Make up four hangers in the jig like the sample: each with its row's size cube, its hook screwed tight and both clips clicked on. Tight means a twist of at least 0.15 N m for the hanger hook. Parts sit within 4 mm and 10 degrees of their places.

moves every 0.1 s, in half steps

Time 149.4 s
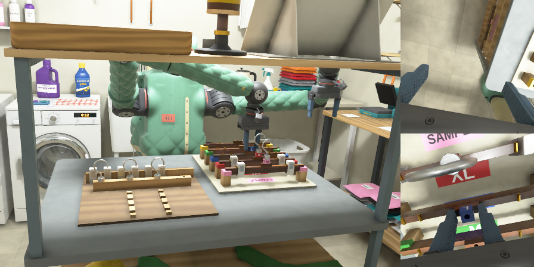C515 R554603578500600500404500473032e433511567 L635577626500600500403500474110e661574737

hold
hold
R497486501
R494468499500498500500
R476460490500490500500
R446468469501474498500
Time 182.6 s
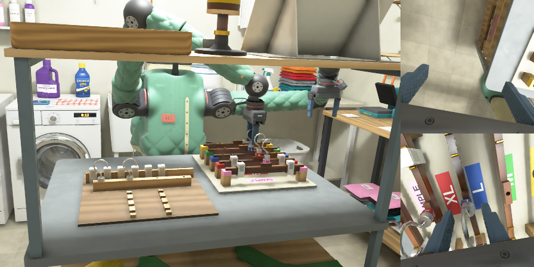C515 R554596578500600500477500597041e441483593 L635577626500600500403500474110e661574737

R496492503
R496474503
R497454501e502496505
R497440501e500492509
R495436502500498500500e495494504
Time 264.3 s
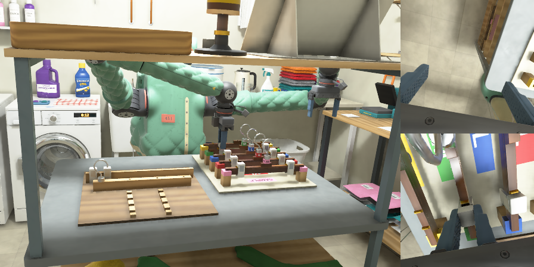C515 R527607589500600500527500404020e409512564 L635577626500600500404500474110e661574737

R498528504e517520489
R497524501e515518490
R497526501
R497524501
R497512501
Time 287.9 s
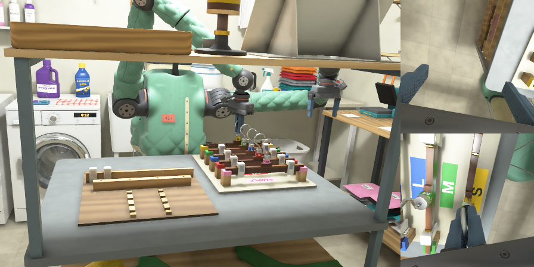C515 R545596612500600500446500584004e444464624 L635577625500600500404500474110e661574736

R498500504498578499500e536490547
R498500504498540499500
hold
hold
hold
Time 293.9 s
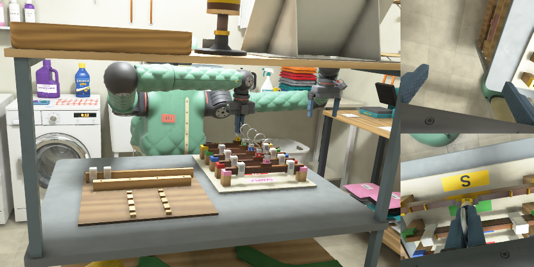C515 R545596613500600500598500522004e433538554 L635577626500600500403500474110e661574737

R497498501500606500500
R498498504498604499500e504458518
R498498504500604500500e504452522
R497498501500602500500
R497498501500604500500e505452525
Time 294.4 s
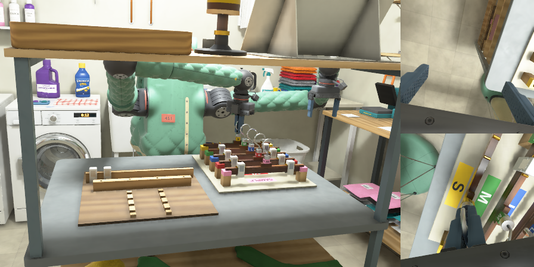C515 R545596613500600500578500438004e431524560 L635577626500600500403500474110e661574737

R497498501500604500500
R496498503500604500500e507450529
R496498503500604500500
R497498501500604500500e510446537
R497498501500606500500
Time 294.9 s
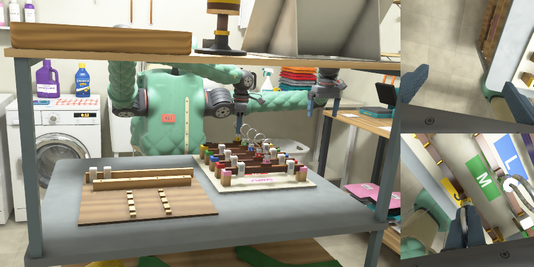C515 R545596613500600500481500402004e431508569 L635577626500600500403500474110e661574737

R497498501500604500500e513446543
R496498503500602500500
R496498503500602500500e519444549
R496498503500602500500
R498498504500604500500e524444558
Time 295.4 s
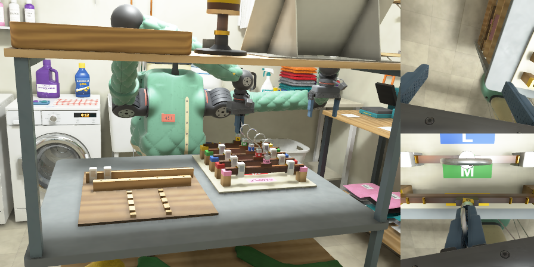C515 R545596613500600500408500461004e432490583 L635577626500600500403500474110e661574737

R499498502500606500500e526444566
R498498504500604500500e530446571
R496498503500604500500
R496498503500604500500e537450576
R496498503500602500500
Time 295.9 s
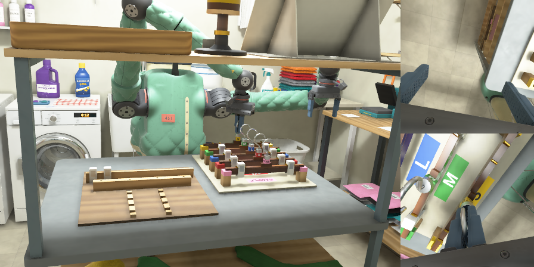C515 R545596613500600500417500556004e437474604 L635577626500600500403500474110e661574737

R496498503500602500500e543458584
R496498503500604500500
R496498503500598500500e548470584
R497498501500558500500
R497498501500522500500
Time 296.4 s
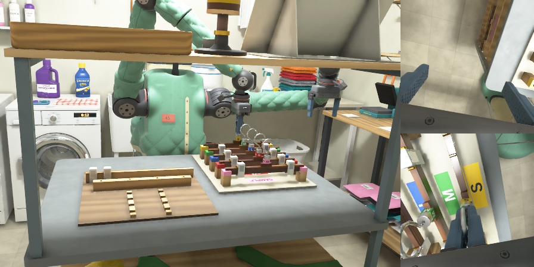C515 R545596613500600500478500598004e445463626 L635577626500600500403500474110e661574736

R497498501
hold
R496498503500498500540
R496498503500496500540e509512482
R496498503500492500540e503518465
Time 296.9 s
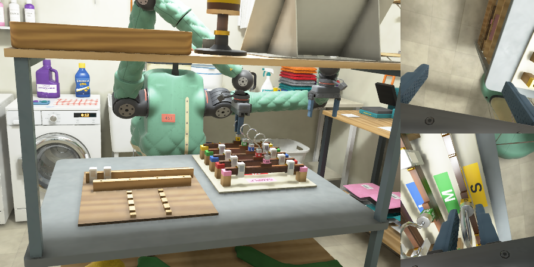C515 R545596613500600500478500598036e445463625 L635577626500600500403500474110e661574736

R497498501500480500531e496526444
R497498501500464500500
R497498501500432500500
R499496502500406500500
R499498502500394500500e484562403
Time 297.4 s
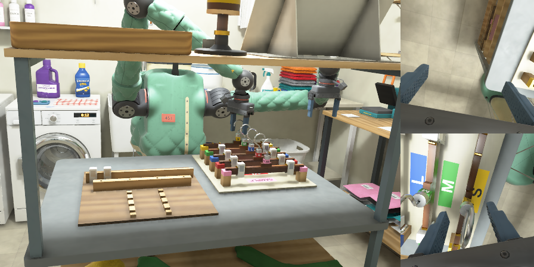C515 R545596613500600500427500569056e438472607 L635577626500600500404500474110e661574736

R497498501500394500500
R496498503500390500500e489568410
R497498501500392500500
R498498504500392500500e496572423
R499498502500394500500
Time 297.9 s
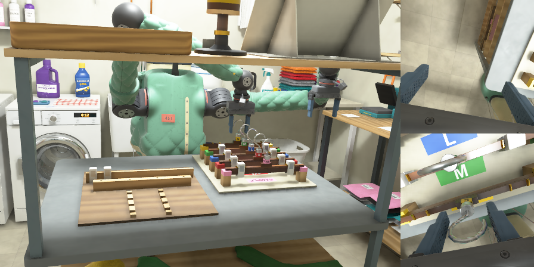C515 R545596613500600500404500472056e433489585 L635577626500600500403500474110e661574737

R499496502500392500500e501574435
R497498501500390500500e503574438
R496498503500390500500e505572444
R496498503500390500500
R497498501500392500500e508572455
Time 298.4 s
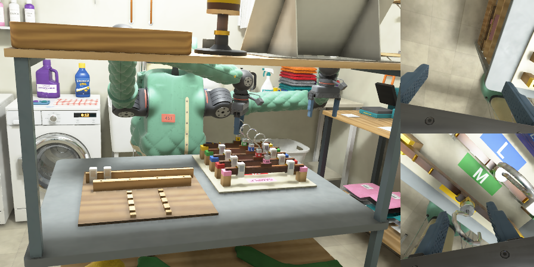C515 R545596613500600500476500403056e431507569 L635577626500600500403500474110e661574737

R497498501500394500500
R498496504500394500500e513566464
R498498504500392500500e513562466
R499498502500392500500
R497498501500390500500e515564472
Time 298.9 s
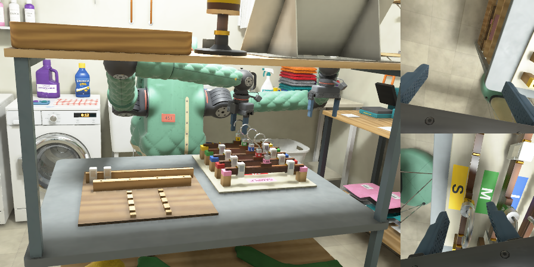C515 R545596613500600500570500429056e431524560 L635577626500600500404500474110e661574737

R497498501500392500500
R497498501500392500500e516558479
R496500503500390500500
R498498504498394499500e516554483
R498498504500396500500
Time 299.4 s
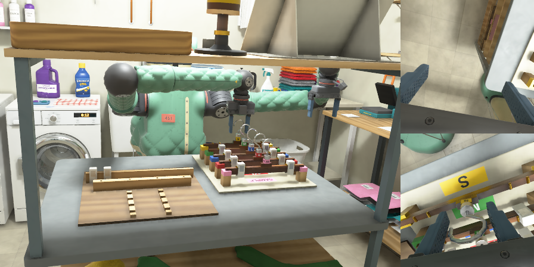C515 R545596613500600500597500522056e433539554 L635577626500600500403500474110e661574737

R497496501500400500500e511532492
R497498501500396500500e509520496
R497496501500394500500
R496498503500392500500e517550489
R497498501500396500500
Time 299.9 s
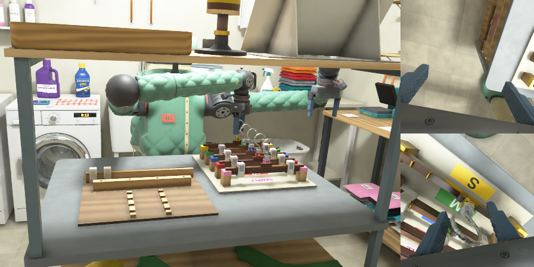C515 R545596613500600500534500594056e435548552 L635577626500600500404500474110e661574737

R499498502500430500500e508528493
R497498501500472500500
hold
hold
R497498501501502498460
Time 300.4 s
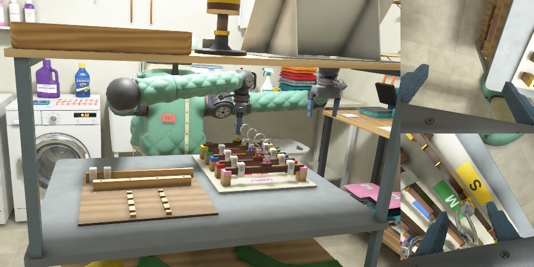C515 R545596613500600500513500599056e436550551 L635577626500600500403500474110e661574737

R497498501501506498460
R497498501500516500460
R498496504500526500469
R498496504500546500500
R497498501498566499500
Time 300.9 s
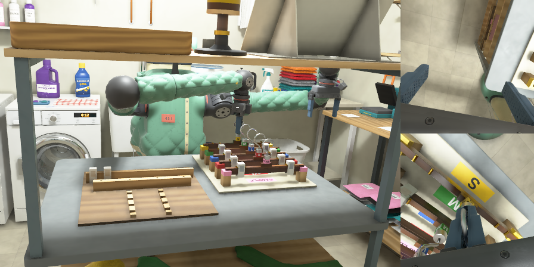C515 R545596613500600500541500591004e435549551 L635577626500600500403500474110e661574737

R497496501500584500500e500468509
R499496502500596500500
R497496501500604500500e500460513
R496498503500602500500
R497498501500604500500e500458516
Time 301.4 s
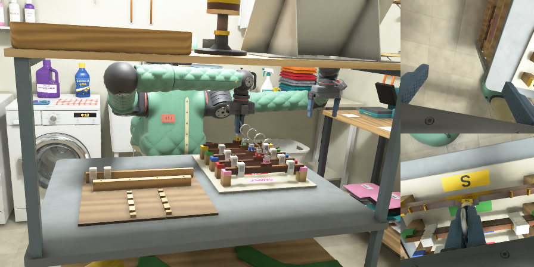C515 R545596613500600500597500523004e433538554 L635577626500600500403500474110e661574737

R499496502500606500500
R498496504500606500500e503454520
R496498503500604500500
R497496501500602500500e504454522
R497496501500604500500
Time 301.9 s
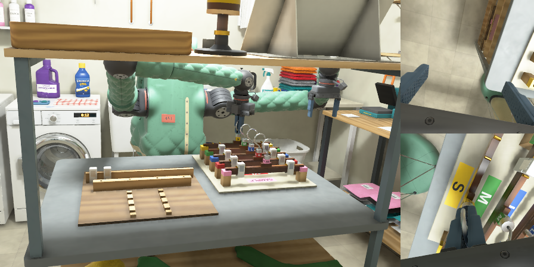C515 R545596613500600500572500431004e431524560 L635577626500600500404500474110e661574737

R497498501500606500500e506450526
R496496503500604500500
R496496503500604500500e507448533
R497498501500602500500
R499496502500602500500e512448538
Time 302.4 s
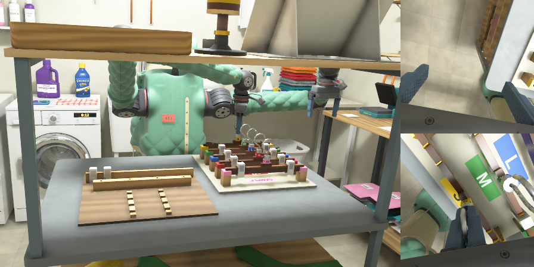C515 R545596613500600500491500400004e431508569 L635577626500600500403500474110e661574737

R496496503500604500500
R496496503500606500500e516442547
R496496503500602500500
R498496504500602500500e521446554
R498496504500604500500
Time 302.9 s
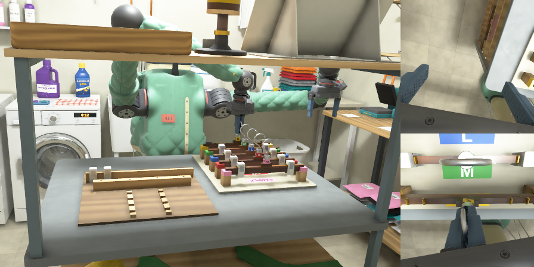C515 R545596612500600500412500453004e432490583 L635577626500600500403500474110e661574737

R498496504500604500500e527446564
R496498503500604500500e530444568
R496496503500602500500e532448572
R496496503500602500500
R496498503500604500500e539454580
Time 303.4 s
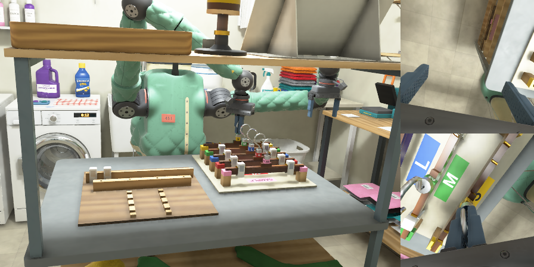C515 R545596613500600500413500548004e437474604 L635577626500600500403500474110e661574737

R498498504500602500500
R498496504500606500500e548462589
R496496503500596500500
R497496501500560500500
R497496501500518500500e522500514
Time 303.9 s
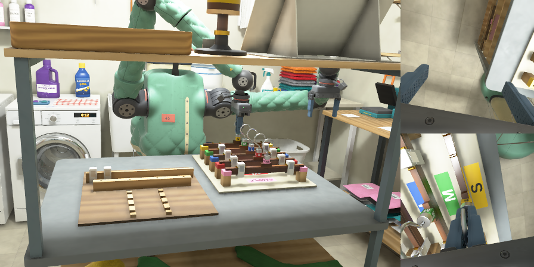C515 R545596613500600499479501598004e445463625 L635577626500600500404500474110e661574736

R497498501
R497498501500500500500
hold
hold
R498496504500498500540e509512480
R498496504500492500540e502518462
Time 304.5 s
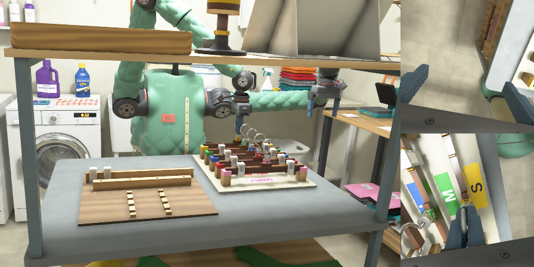C515 R545596613500600500479500598004e445463625 L635577626500600500403500474110e661574736

R497498501500480500540e496526444
R497498501500462500540
R497498501502436501529
R496496503502414501500e485550413
R497498501500406500500
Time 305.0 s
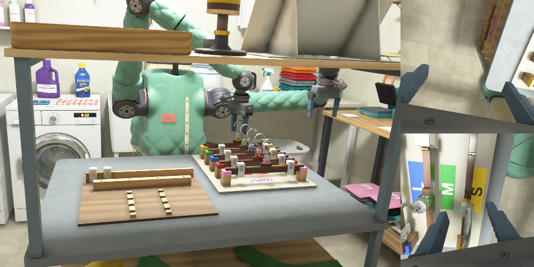C515 R545596613499600500444500583057e439471609 L635577626500600500404500474110e661574736

R499498502501402498500e488560412
R499498502501402498500
R496498503500404500500e494564422
R496498503500402500500
R498498504500404500500e500566432
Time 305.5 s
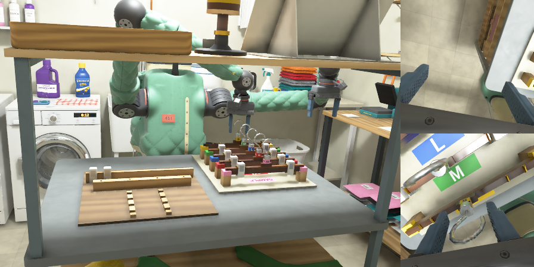C515 R545596613500600500400500495057e433487587 L635577626500600500403500474110e661574737

R497498501500404500500
R497498501500402500500e504566441
R497498501500404500500
R499496502500404500500e506566451
R497498501500404500500
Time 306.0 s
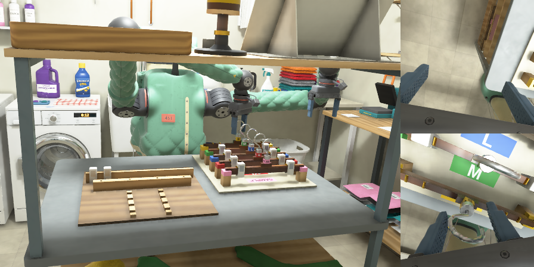C515 R545596613500600500436500423057e431503573 L635577626500600500403500474110e661574737

R496498503500402500500e509564457
R496498503500402500500
R497498501500410500500e511556467
R497498501500446500500
R498496504500480500500
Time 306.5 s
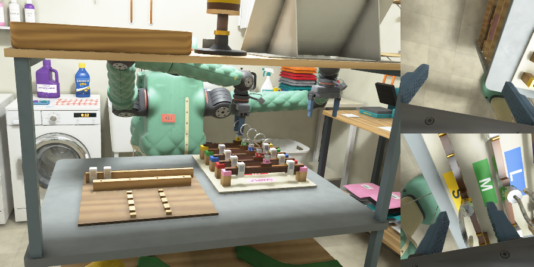C515 R545596612500600500519500402057e431516564 L635577625500600500403500474110e661574737

hold
hold
R497498501498502499460
R497498501498506499460
R497498501500514500460
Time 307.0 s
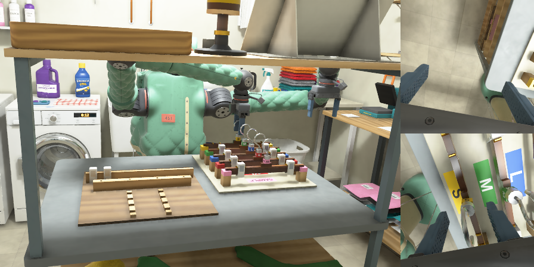C515 R545596613500600500519500402050e431516564 L635577626500600500403500474110e661574737

R497498501500526500460
R497496501500546500471
R499496502500568500500e508466523
R498496504501586498500
R496496503500598500500e510448537
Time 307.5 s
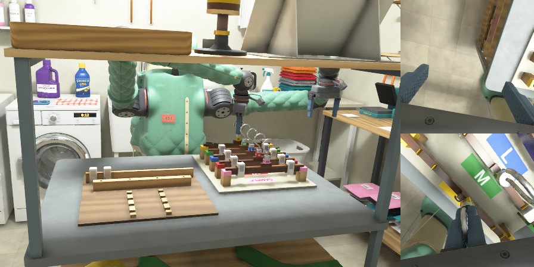C515 R545596613500600500469500405004e431508569 L635577626500600500403500474110e661574737

R497498501500606500500
R499498502500606500500e516442547
R497498501500604500500
R496498503498606499500e519442558
R496498503498606499500e522442564
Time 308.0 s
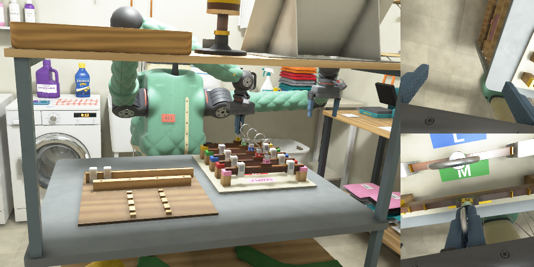C515 R545596613500600500403500477004e433490584 L635577626500600500403500474110e661574737

R497498501500604500500e526444566
R497498501500606500500
R497498501499606502500e535446575
R496498503499604502500
R496496503499600502500e539454580
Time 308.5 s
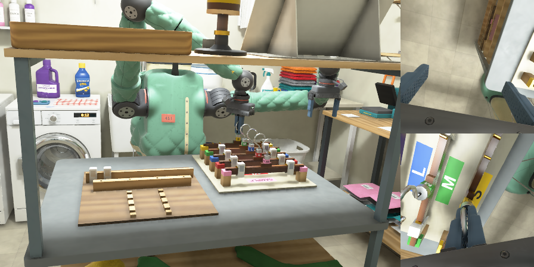C515 R545597613500600501428500570004e437474604 L635577626500600500403500474110e661574737

R497496501499572502500
R497498501499542502500
R496498500500528500500
R496498503500526500500
R496498503499528502500
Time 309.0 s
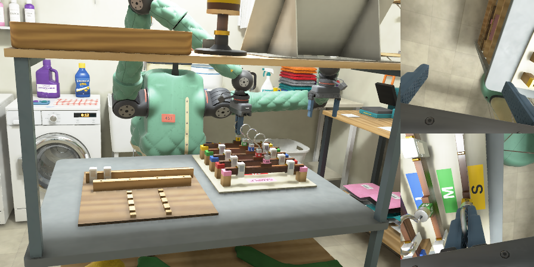C515 R545597612501600500465500594004e441467615 L635577625500600500403500474110e661574736

R498496504499526502500
R498496504499516502500
hold
R496498503502504501500
hold
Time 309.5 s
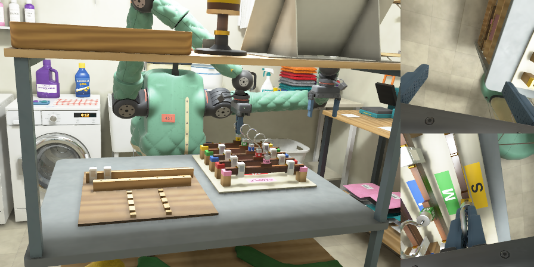C515 R545596613501600499476501597004e442466619 L635577626500600500403500474110e661574736

R496498503502502501526
hold
R496496503
hold
hold
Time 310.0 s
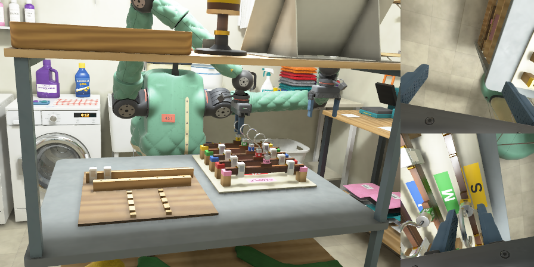C515 R545596613500600500477500597030e442466619 L635577626500600500403500474110e661574736

hold
R497494501e515504501
R497476501
R496456503
R496440503
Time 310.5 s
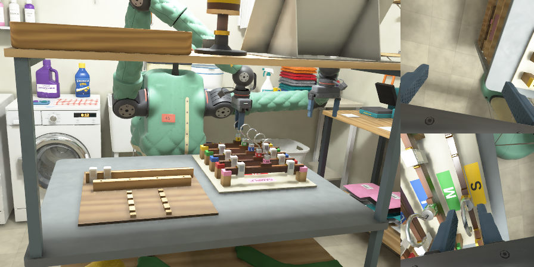C515 R545590613500600500477500597030e440465620 L635577626500600500404500474110e661574736

R496438503500498500500e479504484
R496444500498486504500e480518460
R492456498497470510500e491522457
R486474497494450515500e507520465
R483486498492436516500e515518472
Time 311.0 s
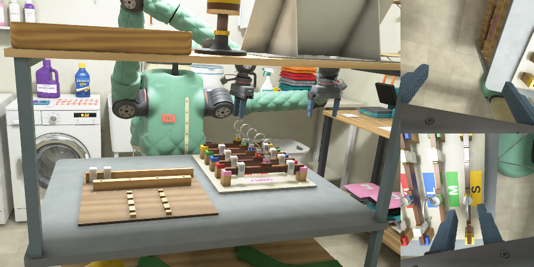C515 R543579612493600496450500587030e433467614 L635577625500600500403500474110e661574736

R483492498487430516500e515516476
R482492495485428515500e513514480
R483494493484426514500e510510485
R485496494483428511500e504508488
R488496493480430508500e497506489
